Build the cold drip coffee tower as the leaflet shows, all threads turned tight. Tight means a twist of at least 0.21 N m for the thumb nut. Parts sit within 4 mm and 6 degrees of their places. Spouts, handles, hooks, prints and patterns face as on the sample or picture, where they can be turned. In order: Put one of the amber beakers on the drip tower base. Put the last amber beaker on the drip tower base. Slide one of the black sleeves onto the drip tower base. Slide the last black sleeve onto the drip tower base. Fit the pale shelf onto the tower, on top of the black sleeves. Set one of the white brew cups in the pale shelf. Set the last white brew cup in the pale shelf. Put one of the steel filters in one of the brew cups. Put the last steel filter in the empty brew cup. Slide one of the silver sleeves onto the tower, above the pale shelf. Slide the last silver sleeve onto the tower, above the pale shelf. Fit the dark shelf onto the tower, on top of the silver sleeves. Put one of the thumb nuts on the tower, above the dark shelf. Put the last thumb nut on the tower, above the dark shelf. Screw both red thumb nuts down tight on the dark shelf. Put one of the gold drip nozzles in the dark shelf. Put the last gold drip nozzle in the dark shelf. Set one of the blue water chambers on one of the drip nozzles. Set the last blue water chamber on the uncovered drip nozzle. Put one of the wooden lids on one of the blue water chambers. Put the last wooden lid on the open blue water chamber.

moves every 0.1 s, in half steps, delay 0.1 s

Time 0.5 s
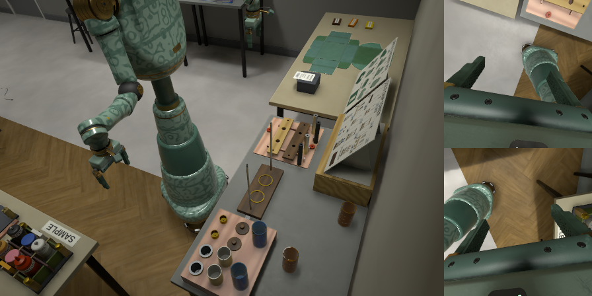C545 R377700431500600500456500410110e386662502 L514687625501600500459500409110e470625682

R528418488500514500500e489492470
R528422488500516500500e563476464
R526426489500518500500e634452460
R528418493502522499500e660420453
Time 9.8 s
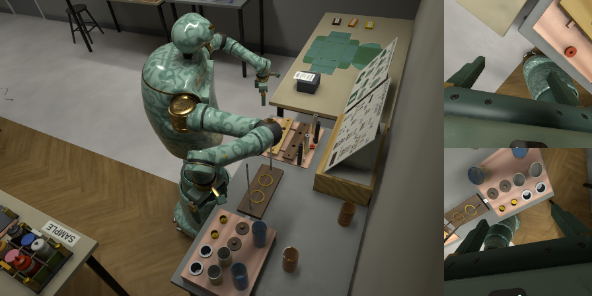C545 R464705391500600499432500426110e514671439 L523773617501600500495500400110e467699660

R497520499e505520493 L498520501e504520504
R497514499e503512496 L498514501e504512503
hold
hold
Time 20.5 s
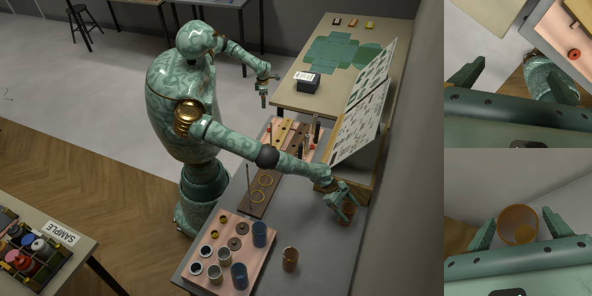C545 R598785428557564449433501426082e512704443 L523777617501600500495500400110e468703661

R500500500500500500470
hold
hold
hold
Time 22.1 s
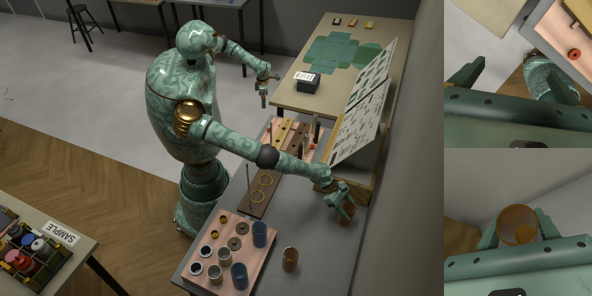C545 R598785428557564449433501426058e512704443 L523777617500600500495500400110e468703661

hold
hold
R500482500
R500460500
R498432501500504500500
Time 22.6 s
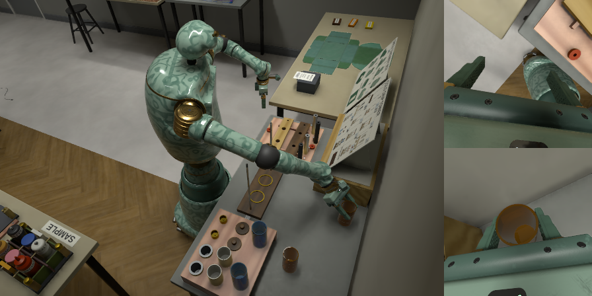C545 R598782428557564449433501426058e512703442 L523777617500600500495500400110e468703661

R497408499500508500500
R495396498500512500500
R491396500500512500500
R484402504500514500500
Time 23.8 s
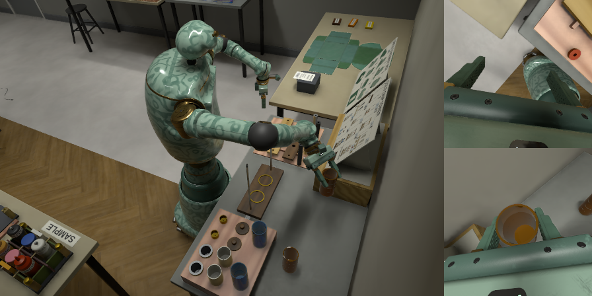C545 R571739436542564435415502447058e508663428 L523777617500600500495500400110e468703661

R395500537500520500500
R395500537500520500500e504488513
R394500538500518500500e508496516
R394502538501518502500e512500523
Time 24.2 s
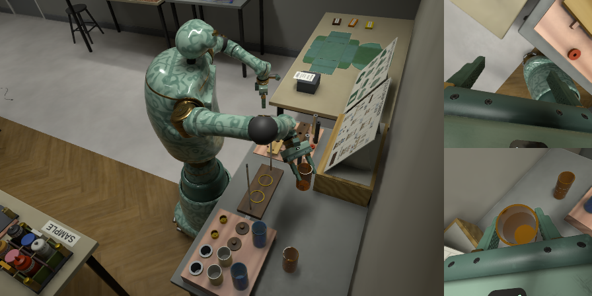C545 R549738444533564430409502460058e509659430 L523776617501600500495500400110e468703660

R394504538499520503500e515502526
R395502537498520501500e518508527
R395508537500518500500
R403518535501518502500
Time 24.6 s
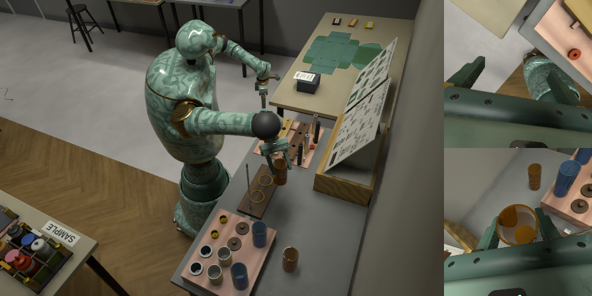C545 R523740453522564426404502473058e513661437 L523777617500600500495500400110e468704661

R415528531501516502500e523536542
R426546526500516500500e524548544
R439562522500516500500e521566541
R456580515501514502500e514576533
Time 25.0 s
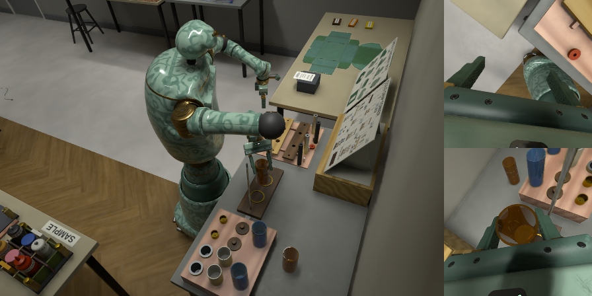C545 R507749459513563424401502485058e518671446 L523777617501600500495500400110e468703661

R469594509501512502500
R482600504502512499500
R493596504502510499500
R498572501
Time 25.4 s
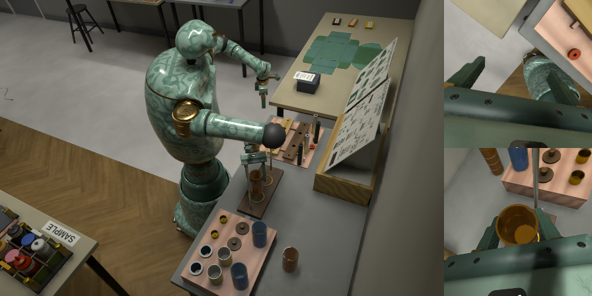C545 R503768460506563423400502494058e518685450 L523777617501600500495500400110e468703661

R498544501503502501500
R498520501
hold
hold
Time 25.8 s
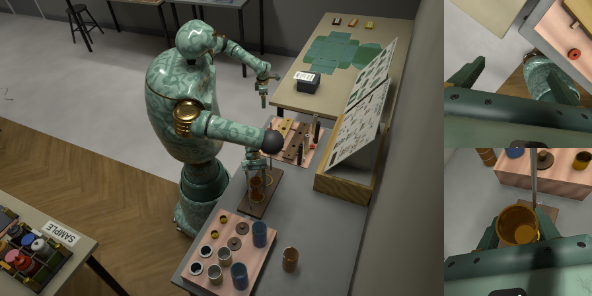C545 R503777461505564423400502495058e517694451 L523776617501600500495500400110e468703661

hold
R500506500
R499512498
R497512499
R498508501
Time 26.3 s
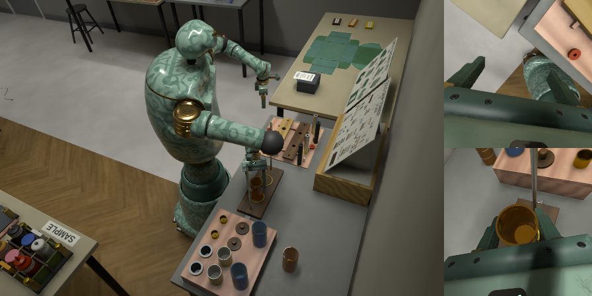C545 R503778460505564423400502495058e517695451 L523777617501600500495500400110e468703661

R498504501
R500502500
hold
hold
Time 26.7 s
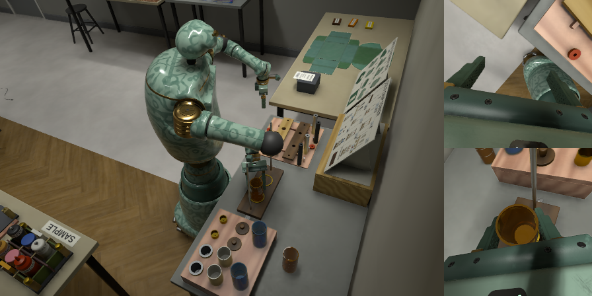C545 R503780460505564423400502495058e517696451 L523777617501600500495500400110e468703661

R499500498499500498516 L500498500500500500470
R498498501 L501494497
R497490513500500500500 L507488492500502500500
R498478528 L517482485498506501500
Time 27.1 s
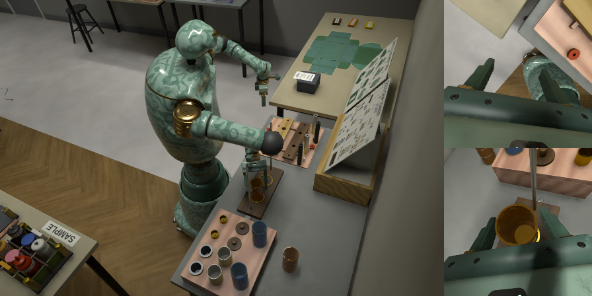C545 R503779461505564423400502495074e517696452 L523776616500600500495500400080e468703661

R497460544502500499500 L527474478497510504500
R497442557504500500508e512472528 L535464471497514504500
R496422547507502501500e511456508 L543452465496518502500
R497412526509504500500e507440487 L548440458498522501500
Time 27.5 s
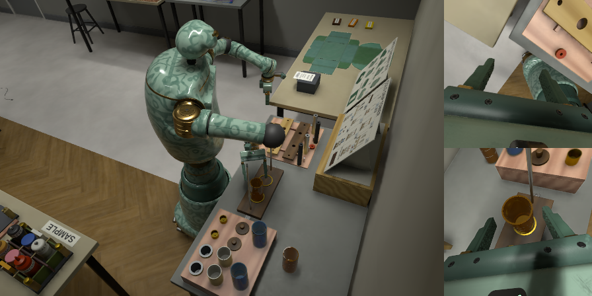C545 R502769471505566425400502495082e519692457 L530769611498600498486498401080e474706658

R503418501512504501500e499438462 L550432457498526501500
R510434479513504503500 L548430458500528500500
R524452454516506501500 L545428460501530497500
R536466433518506500500 L541428462501530497500
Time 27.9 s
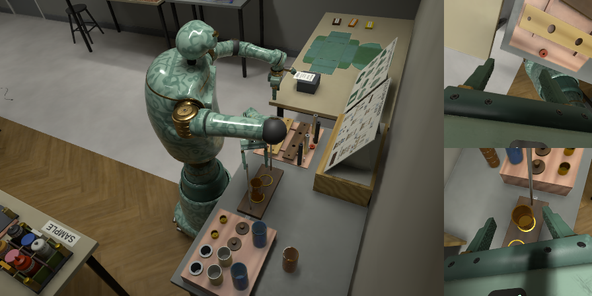C545 R505752468502574433400502499082e517676443 L542752601498600498464498407080e489706650

R540480419520506499500 L533436468501526497500
R544490413521506501500 L528446475503522496500
R547496411521506501500 L518458482503516496500
R549500411521508498500 L512472487501510497500
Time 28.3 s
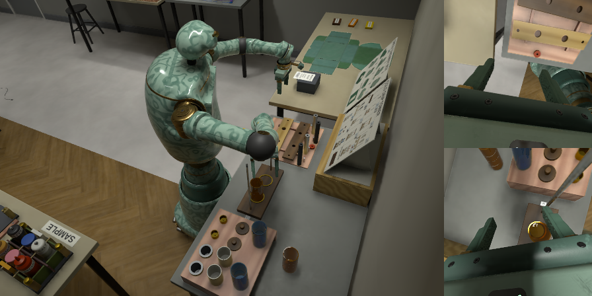C545 R513749452499583444400501504082e507670423 L548741596500600500449500414080e497702646

R546502410521508498500 L506500495502506499500
R544502409521506498500 L502524499
R540502406521506496500 L498534501
R535500404521506496500 L498530501
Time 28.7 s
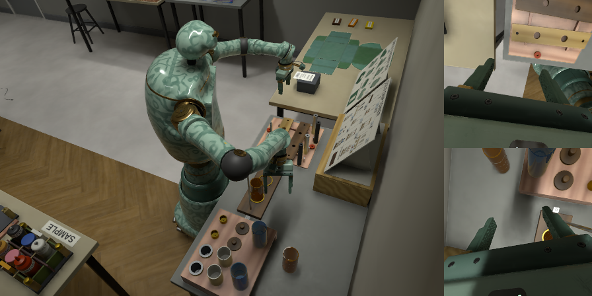C545 R524750430497592461401501510082e483670402 L549743595500600501446501416080e498703644

R528500403521506496500 L500518500
R521502400521506496500 L500506500
R512502400521506496500
R504502402521506496500
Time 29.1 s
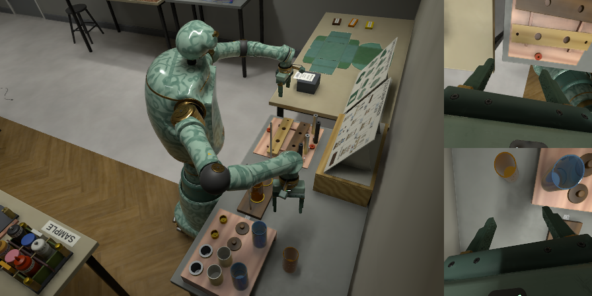C545 R529750411497597475401501514082e471672396 L549746594501600501446501416080e498704644

R499512409521506496500
R496524417519506497500
R497540432516504496500
R497558450513504496500
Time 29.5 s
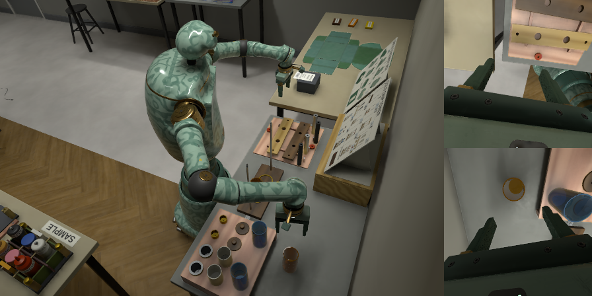C545 R529754391499600491402500519082e462676393 L549746594501600501446501416080e498704644

R497572468510504497500
R499578480508504498500
R500564491506502499500
R499544498504500498500
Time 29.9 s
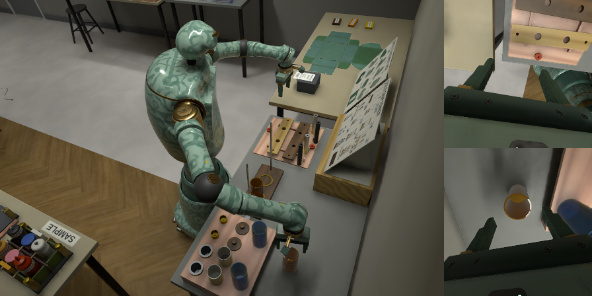C545 R529770384500600499402500521082e465680394 L549746594501600501446501416080e498704644

R501520502
hold
hold
hold
R498516501
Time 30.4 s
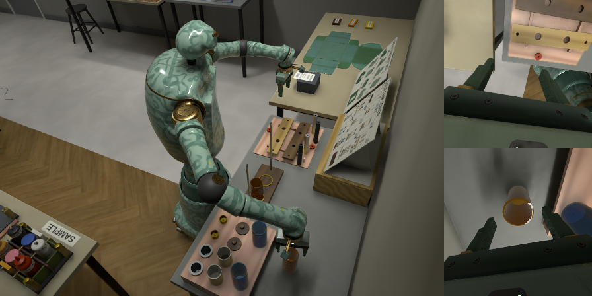C545 R529774384501600500402501521082e467682394 L549746594501600501446501416080e498704644

R498534501500502500500
R500550500
R499556498
R498544501500500500500
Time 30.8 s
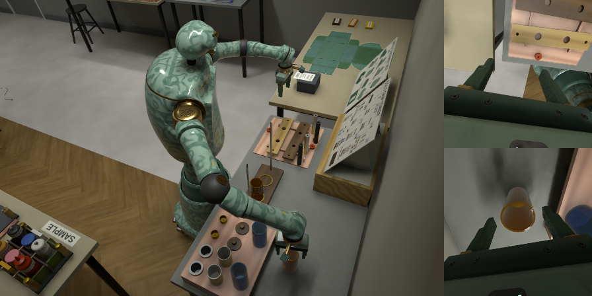C545 R529781385500600500402500522082e470685396 L549746594501600501446501416080e498704644

R498524501
R500508500
R500502500
hold
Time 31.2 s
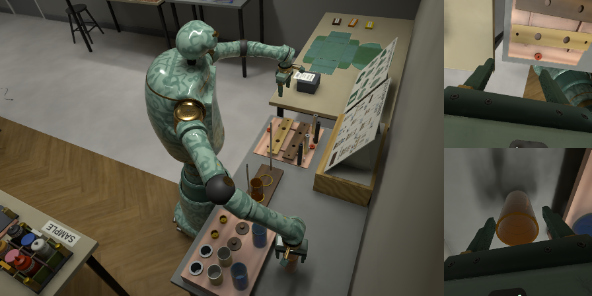C545 R529787384500600500402500522082e473688397 L549746594501600501446501416080e498704644

R500498500500500500470
hold
hold
hold
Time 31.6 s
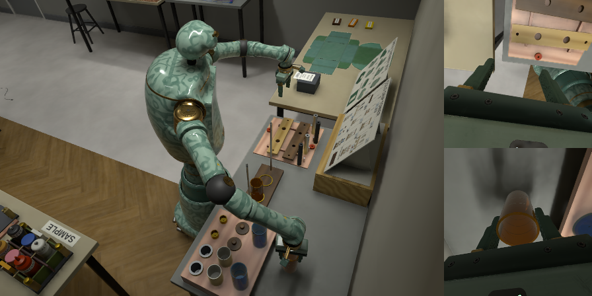C545 R529787384500600500402500522057e473688397 L549746594501600501446501416080e498704644

hold
R498500501500500500493
R498500501500500500504
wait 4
R500482500
R500464504499498498500
R504450525499494498500e484470490
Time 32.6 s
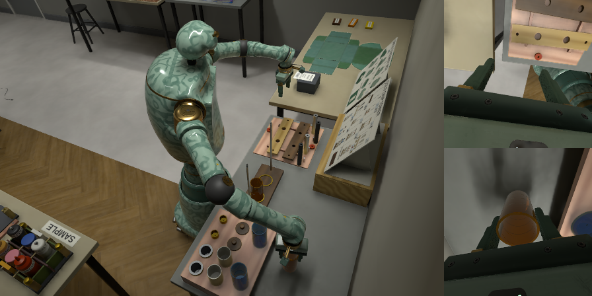C545 R529784385501600500402501521058e471686396 L549746594501600501446501416080e498704644

R507448550500492500500
R513456576500486500500
R517468597501482502500
R517474606501478502500
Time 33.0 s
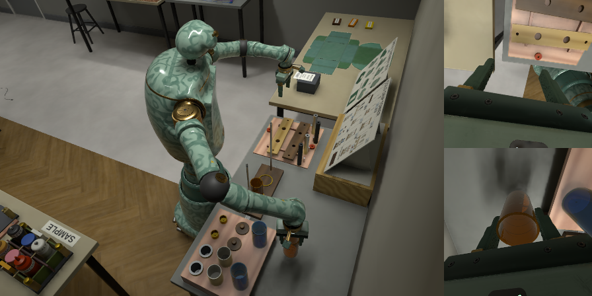C545 R531775398501600499401501513058e469682395 L549746594501600501446501416080e498704644

R516480608500476500500
R508484610500476500500
R502484611502476499500e538488517
R493486611502476499500
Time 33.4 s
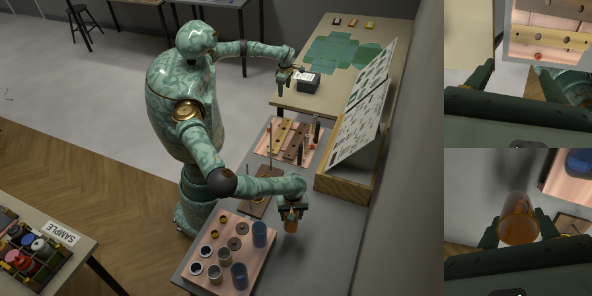C545 R534771422501600499400501495058e475680397 L549746594501600501446501416080e498704644

R486486610501476502500
R476488608501476502500
R471488606502476499500
R463488606502478499500
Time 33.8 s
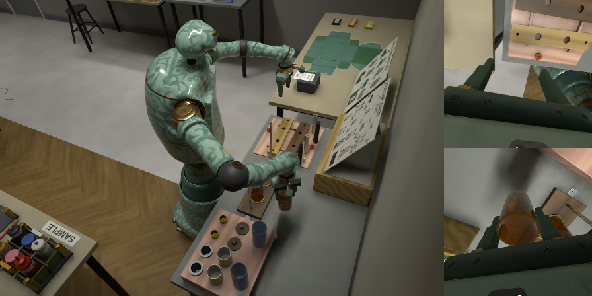C545 R529768448501600499403501475058e485678403 L549746594501600501446501416080e498704644

R461488605501476502500
R461490605501476502500
R460494603500476500500
R460504598500478500500e561508559
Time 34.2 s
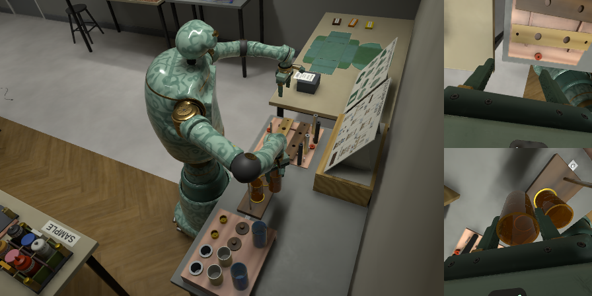C545 R522766469501600499408500460058e494678409 L549746594501600501446501416080e498704644

R465516591501482502500e559516564
R473534572503486501500e545530558
R480548550502488499500
R488550526
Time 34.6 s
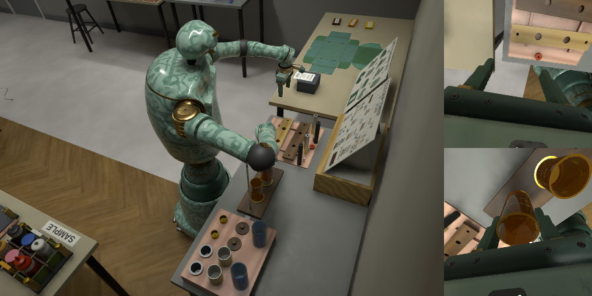C545 R515772487501600499415500448058e506682422 L549746595501600501446501416080e498704644

R496540509500496500500
R498522501
hold
hold
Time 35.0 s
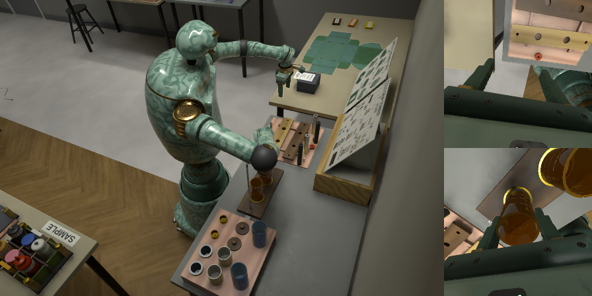C545 R514779489501600499416500446058e508688427 L549746594501600501446501416080e498704644

hold
R502500499
R502504499
R500508500503500501500
R500508500
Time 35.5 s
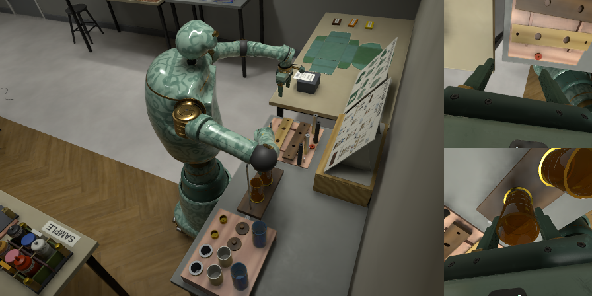C545 R514780489501600500416500446058e508689427 L549746595501600501446501416080e498704644

R500508500
R497506499
R497504499
R500500500
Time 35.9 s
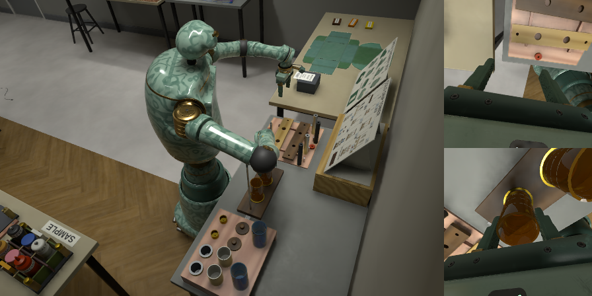C545 R514782489500600501416500446058e508690427 L549746595501600501446501416080e498704644

hold
hold
R498500501500500500516
hold
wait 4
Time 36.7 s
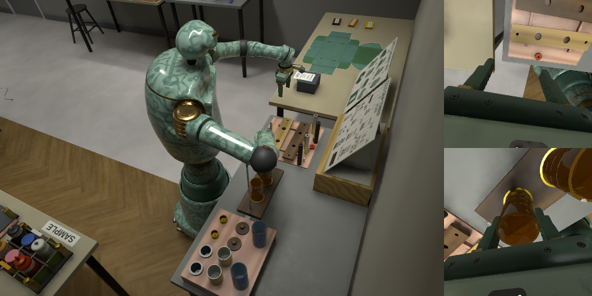C545 R514782489500600500416500446068e508690427 L549746595501600501446501416080e498704644

R500496500
R502480499
R502460499
R499432498
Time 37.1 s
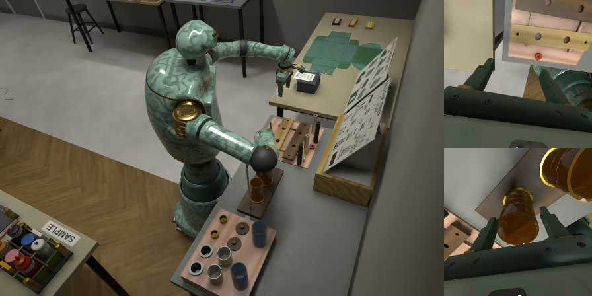C545 R515780489500600500416500446074e508689426 L549746594501600501446501416080e498704644

R496406497
R493392495
R490390494
R487390493500500500500
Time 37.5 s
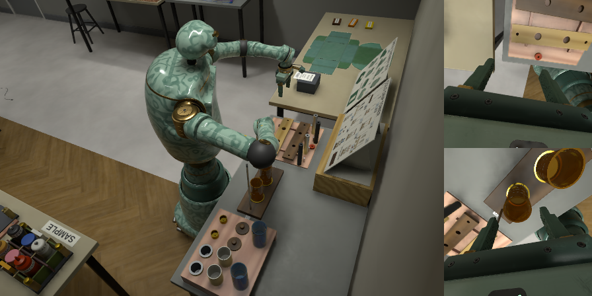C545 R514758488501600501416501446074e505673421 L549746595501600501446501416080e498704644

R487392491
R487402491
R487420493
R491458496
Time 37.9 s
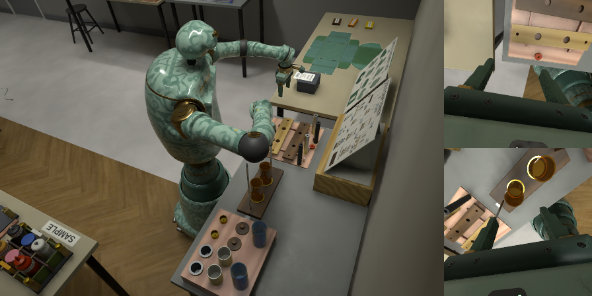C545 R511736486501600501416501446074e499661416 L549746595501600501446501416080e498704644

R496496497
hold
hold
hold
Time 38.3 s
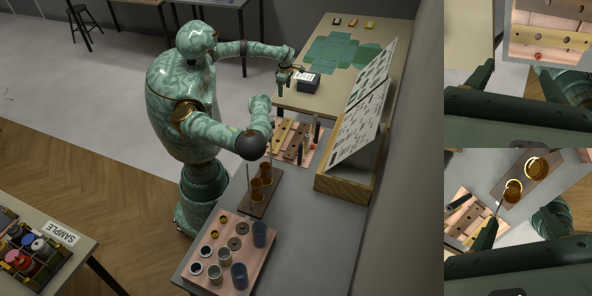C545 R510734486501600501416501446074e499661416 L549746594501600501446501416080e498704644

R498498501
R498488501e497494499 L497488499e498474505
R498472501e494486496 L498470501499500498500e498438510
R497458499e489476496 L498454501e498418510
R497450499e489472496 L498448501e500420504
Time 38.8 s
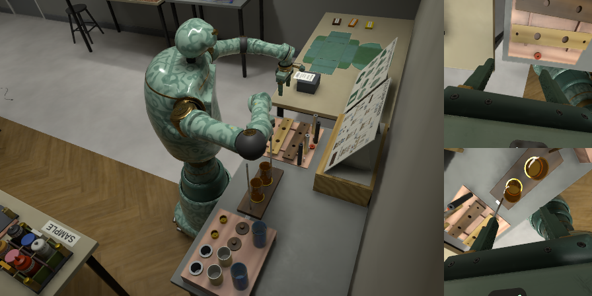C545 R510731486500600501416501446074e498659416 L549743594501600500446501416080e498698645

R500448500e490470498 L500448500e499426503
R500456500e491470500 L500458500e498436501
R500466500e493474499 L500466500e497446499
R500478500e496482500 L500478500e496456497
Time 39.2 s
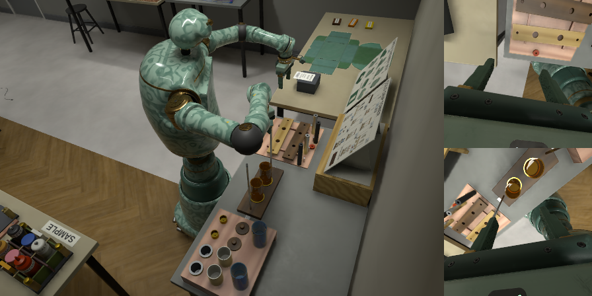C545 R510719486500600501416501446074e496651416 L549731594501600500446501416080e497679646

Re497496499 Le499476498
R500500500 L498500501
hold
hold
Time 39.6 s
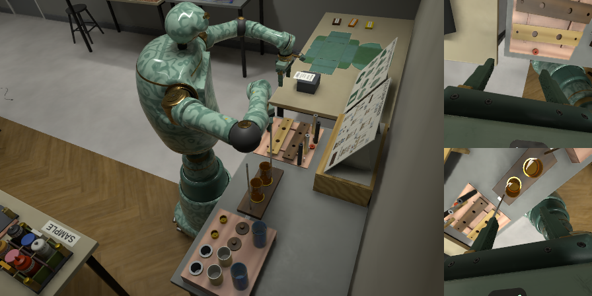C545 R510718486500600501416501446074e495651416 L549730594501600500446501416080e497676645

hold
B500500498
B499500489
B498501476
